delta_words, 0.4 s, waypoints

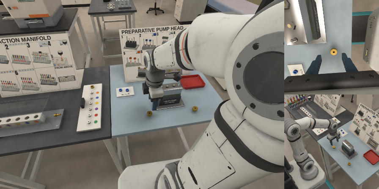R 47 477 387, 0 100 1, 18 1 -98, 56. Camera 1423, 0 74 67, 100 0 0

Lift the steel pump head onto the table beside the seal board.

R right 50 up 64 away 47 tipaway 0
